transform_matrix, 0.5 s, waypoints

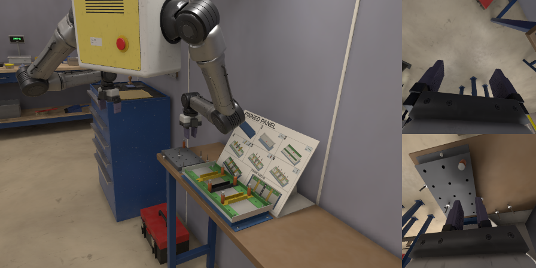R 398 13 117, 0 0 -100, 86 -50 -1, 26. L 265 411 211, 0 0 -100, 0 -100 0, 94. Base. Camera -724 -710 625, 81 48 -35, 52 -85 3
right matrix: 0.504 0.864 -0.004 0.398 0.864 -0.504 0.003 0.013 0.001 -0.005 -1.000 0.117; gripper: 0.026
left matrix: 1.000 0.000 0.000 0.265 0.000 -1.000 0.002 0.411 0.000 -0.002 -1.000 0.211; gripper: 0.094
base: 0.000 0.000 0.000

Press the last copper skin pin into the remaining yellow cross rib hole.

right matrix: 0.503 0.864 0.000 0.422 0.864 -0.503 0.005 0.059 0.005 -0.002 -1.000 0.103
left matrix: 1.000 0.000 0.000 0.264 0.000 -1.000 0.000 0.411 0.000 0.000 -1.000 0.211
